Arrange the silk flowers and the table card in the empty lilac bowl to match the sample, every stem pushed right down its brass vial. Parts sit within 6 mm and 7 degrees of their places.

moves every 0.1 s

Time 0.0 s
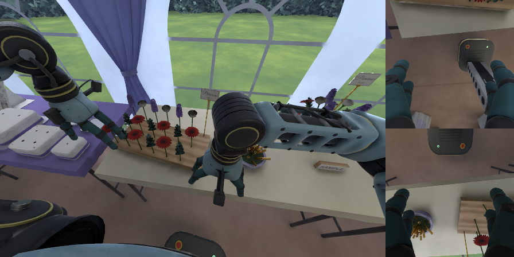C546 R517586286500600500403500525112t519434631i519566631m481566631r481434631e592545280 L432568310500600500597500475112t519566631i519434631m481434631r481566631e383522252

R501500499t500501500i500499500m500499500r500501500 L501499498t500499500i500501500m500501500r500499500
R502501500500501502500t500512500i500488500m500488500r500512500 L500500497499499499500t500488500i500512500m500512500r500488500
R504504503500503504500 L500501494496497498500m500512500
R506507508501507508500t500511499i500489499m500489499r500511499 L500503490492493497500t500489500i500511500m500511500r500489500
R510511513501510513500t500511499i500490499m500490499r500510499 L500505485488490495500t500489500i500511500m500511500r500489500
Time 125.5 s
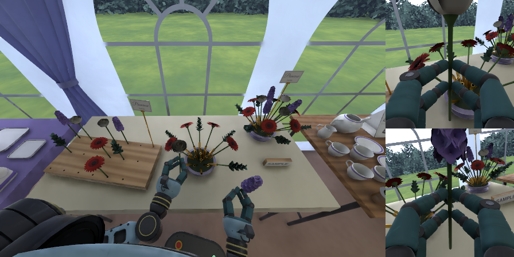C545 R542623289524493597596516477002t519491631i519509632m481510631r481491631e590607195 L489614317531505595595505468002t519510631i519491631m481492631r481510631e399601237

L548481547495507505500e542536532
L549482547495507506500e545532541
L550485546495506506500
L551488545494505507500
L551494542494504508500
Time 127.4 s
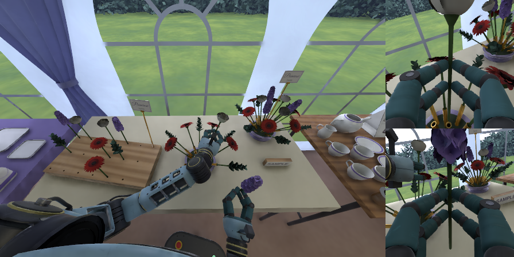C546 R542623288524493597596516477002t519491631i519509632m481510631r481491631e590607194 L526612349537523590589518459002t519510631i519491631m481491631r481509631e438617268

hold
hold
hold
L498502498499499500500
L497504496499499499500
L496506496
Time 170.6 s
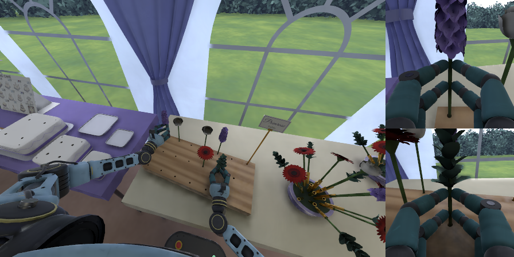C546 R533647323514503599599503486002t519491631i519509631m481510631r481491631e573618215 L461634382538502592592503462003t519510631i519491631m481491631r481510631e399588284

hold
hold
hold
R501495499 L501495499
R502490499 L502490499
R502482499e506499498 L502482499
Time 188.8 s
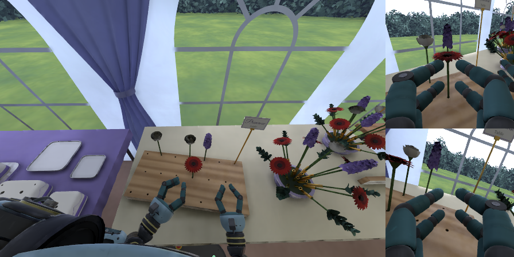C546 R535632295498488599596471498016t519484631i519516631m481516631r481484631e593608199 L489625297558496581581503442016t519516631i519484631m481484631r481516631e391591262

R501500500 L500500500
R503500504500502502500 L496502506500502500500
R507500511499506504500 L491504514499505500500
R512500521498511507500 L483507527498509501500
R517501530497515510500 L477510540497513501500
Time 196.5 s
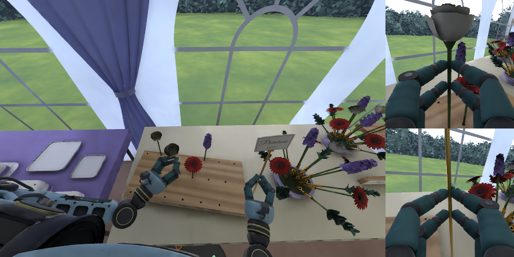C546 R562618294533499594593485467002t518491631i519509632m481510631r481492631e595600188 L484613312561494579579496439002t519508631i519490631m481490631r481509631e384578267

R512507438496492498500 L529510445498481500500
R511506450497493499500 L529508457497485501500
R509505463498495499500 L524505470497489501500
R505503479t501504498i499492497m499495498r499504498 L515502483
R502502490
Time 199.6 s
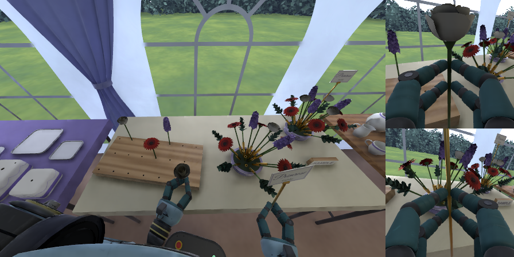C545 R565620275524502597596482477002t519490632i519508632m481510631r481491632e604583186 L493616296542498591590495458002t519508631i519490631m481490631r481509631e393599258

B485442501
B487447501
R499500500499500500500 B489454501
B491462500
B493471500
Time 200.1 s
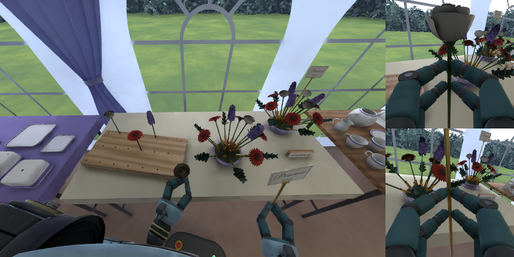C545 R565620275524503597596482477002t519490632i519508632m481510631r481491632e606583185 L492616296542498591590495458002t519508631i519490631m481490631r481509631e393599258

B495481500
B497491500
hold
hold
R499499501
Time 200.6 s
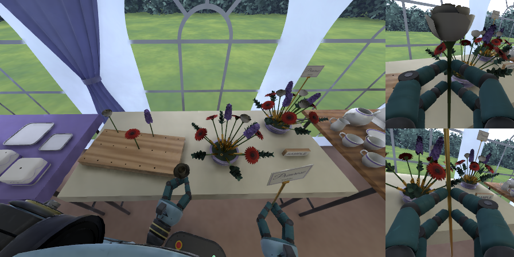C546 R566620275524503597596482477002t519490632i519508632m481510631r481491632e609583184 L493616296542498591590495458002t519508631i519490631m481490631r481509631e396599256

hold
hold
hold
hold
L502498509498500499500
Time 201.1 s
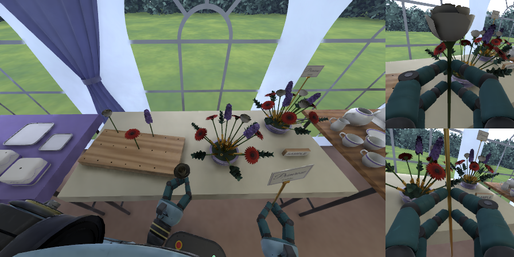C545 R566620275524503597596482477002t519490632i519508632m481510631r481491632e608582184 L493616296542498591590495458002t519508631i519490631m481490631r481509631e396599256

L507495519496500497500
L516489535492499495500
L524484548489498493500
L532481556488496492500
L537479559487494492500e543527523
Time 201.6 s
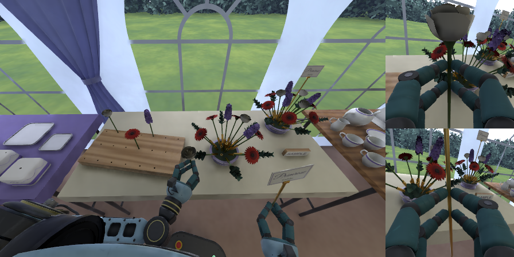C545 R566620275524503597596482477002t519490632i519508632m481510631r481491632e608583184 L499612310540504591591485461002t519508631i519490631m481490631r481509631e401603260

L541478559488492493500e556530526
L544479559489491495500e566528528
L544482559490489497500e574524528
L544485560492487498500e578516528
L541489560494485499500e578508528
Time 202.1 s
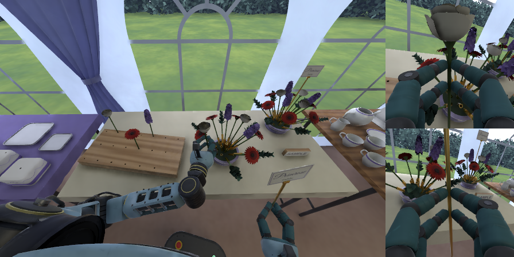C546 R566620275524503597596482477002t519490632i519508632m481510631r481491632e608583184 L517605336526515595594474479002t519508631i519490631m481490631r481509631e426614271

L537493560496484500500e574499527
L531498557498485500500e566493525
L526501553500486501500e558488522
L520503547501487501500e548486519
L515504541502488501500
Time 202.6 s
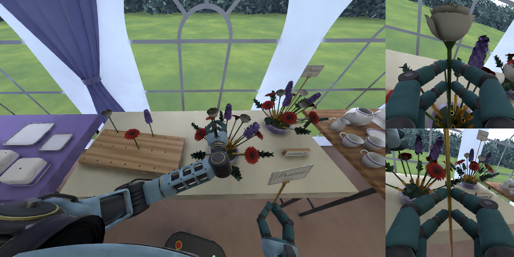C546 R566620275524503597596482477002t519490632i519508632m481510631r481491632e608583183 L528605358506517598597474499002t519508631i519490631m481490631r481509631e452612280

L510504532502491501500
L506504522502494501500
L502502512
L500501505
hold
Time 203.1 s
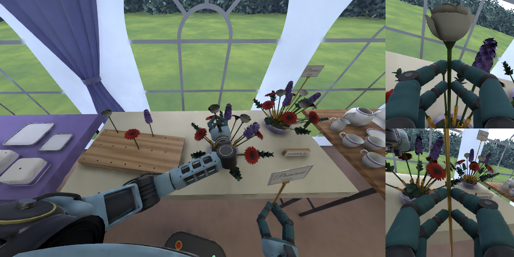C546 R565620275524503597596482477002t519490632i519508632m481510631r481491632e608583183 L531606365499515599597475505002t519508631i519490631m481490631r481509631e460608283

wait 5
L498499499
hold
hold
hold
L499502499
L500505498
L500507498
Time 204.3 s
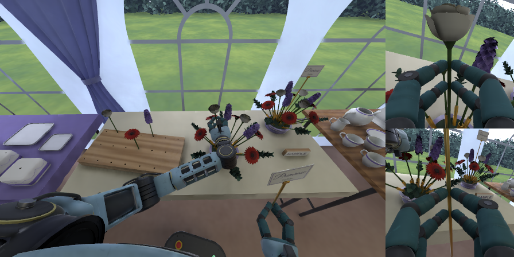C546 R565620275524503597596482477002t519490632i519508632m481510631r481491632e608582184 L531607365499515599597475505002t519508631i519490631m481490631r481509631e460608283

L501507498
L500507498
L501506498
L501506498
L501507498
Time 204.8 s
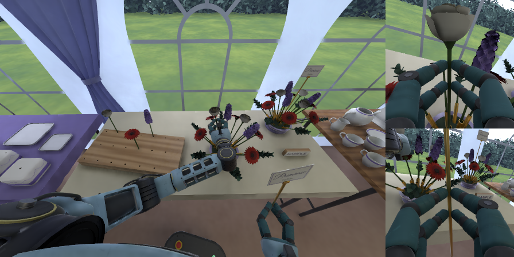C546 R565620275524503597596482477002t519490632i519508632m481510631r481491632e608583184 L531609365499515599597475505002t519508631i519490631m481490631r481509631e461609282

L501509498
L502512497
L503514497
L503516497
L503516497
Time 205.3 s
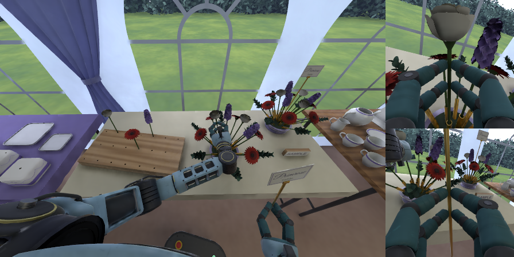C546 R565620275524503597596482477002t519490632i519508632m481510631r481491632e608583184 L533614364499515599597475505002t519508631i519490631m481490631r481509631e462609281

L503516497
L503514497e504499500
L502512497e504498501
L501507498e503498501
Le502499501
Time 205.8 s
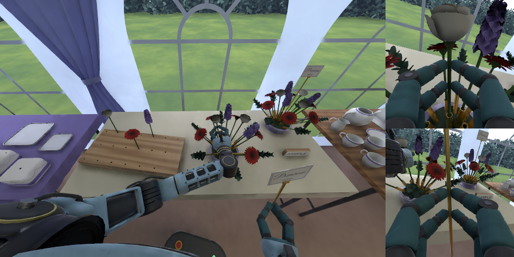C546 R565620275524503597596482477002t519490632i519508632m481510631r481491632e608583183 L534620363499515599597475505002t519508631i519490631m481490631r481509631e463609281

hold
hold
L499500498t500498499i500505498r500497499
L499500497t500499500i500502500m500501500r500499500
L499499493t500501500i500499500m500499500r500501500
L499499489t500503500i500497500m500497500r500503500
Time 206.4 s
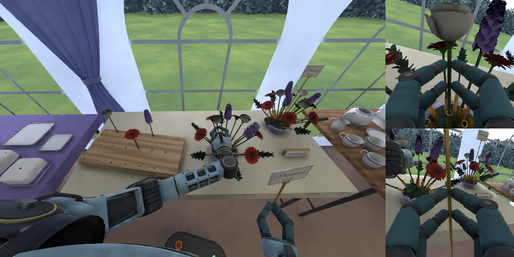C546 R566620275524503597596482477002t519490632i519508632m481510631r481491632e608583184 L534620362499515599597475505004t519510631i519489632m481489631r481510631e463609281

L498496479501501500500t500505500i500495500m500495500r500505500
R498499500 L496491469501503501500t500506500i500494500m500494500r500506500
R497496507501500499500 L488481459502505502500i500496500m500497500
R495493516502500498500 L479471454503507504500e461514488
R491487532503500498500 L466464458504508505500
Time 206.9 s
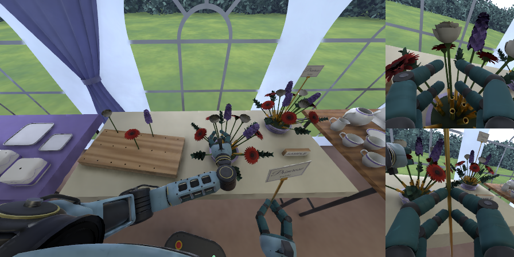C546 R565619278524502597595481477002t519490632i519508632m481510631r481491632e607584184 L531614349504513599597478499016t519516631i519484631m481484631r481516631e456613276

R487481545504500497500 L454462466504508506500
R483477555504500498500 L442467480505508506500
R480474559504500499500 L435475493505507507500e425492499
R477474560503500502500 L432486505505507507500e422484501
R476475559502501503500 L434495512504506506500e425477502
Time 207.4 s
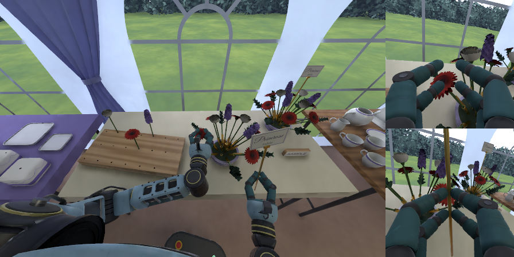C546 R559611300526497597595481474002t519490632i519508632m481510631r481491632e596599189 L509604344514509599598487487016t519516631i519484631m481484631r481516631e430613275

R477479554502501504500 L446500514503505505500
R480482548502500505500 L461501511503503504500
R483485542501500505500 L477501507
R485487539501500505500
R487489538501501505500
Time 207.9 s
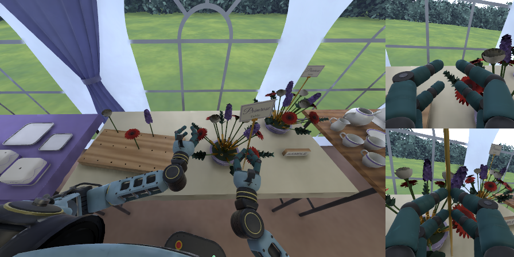C546 R552604317527497596595487472002t519490632i519508632m481510631r481491632e582613202 L496604347518507598598491483016t519516631i519484631m481484631r481516631e413606274

R487491539501501505500 L499500499500500500500
R487492544501502506500
R487493550501502507500e472510549
R488495557501502508500e471507555 L500499499
R490497561500503509500e471502557
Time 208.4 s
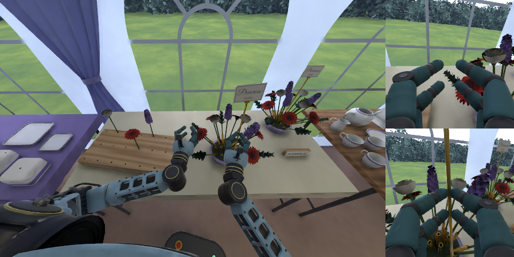C546 R547602338531497595595496469002t519490632i519508632m481510631r481491632e571619219 L496605347518507598598491483016t519516631i519484631m481484631r481516631e412606274

R494500558499503508500
R498503551499502507500
R501504538499501505500
R502505526498501503500
R502503514
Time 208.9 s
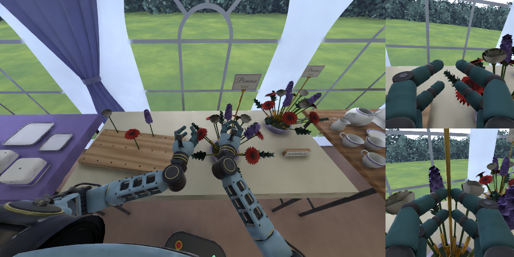C546 R547603355534501594594502466002t519490632i519508632m481510631r481491632e563618236 L496605347518507598598491483016t519516631i519484631m481484631r481516631e412606274

hold
hold
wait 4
R501500498 L501500499
L502500498
R501499498
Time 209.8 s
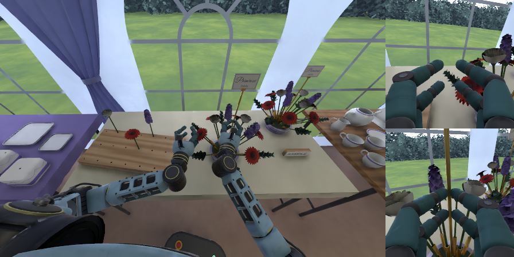C546 R547603356534502594594502466002t519490632i519508632m481510631r481491632e563617237 L496605347518507598598491483016t519516631i519484631m481484631r481516631e413606274

hold
L500499499
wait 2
R500502499501501500500
R499505499502501500500
R499508499
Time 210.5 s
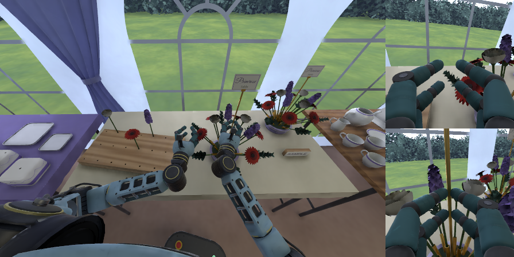C546 R547604356535501594594503465002t519490632i519508632m481510631r481491632e562617237 L496605347518507598598491483016t519516631i519484631m481484631r481516631e413606274

R500508498
R500507498
R501507499
R500507499
R501508499
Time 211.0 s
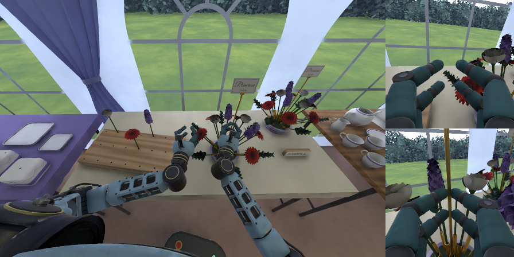C546 R547608356535500594594503465002t519490632i519508632m481510631r481491632e562617237 L496605347518507598598491483016t519516631i519484631m481484631r481516631e413606274

R500509499
R500512499
R500515498
R500517497501500500500
R500517497502500500500
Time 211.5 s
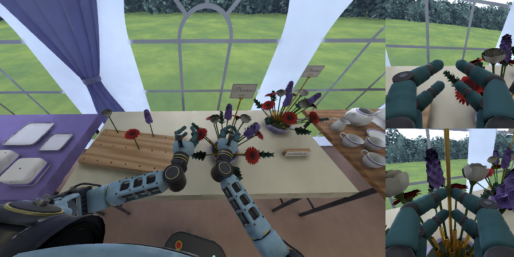C546 R547613355535500594594503465002t519490632i519508632m481510631r481491632e563618236 L496605347518507598598491483016t519516631i519484631m481484631r481516631e413606274

R500517497502500500500
R500516497502500500500
R501513497502500500500
R501509497
hold
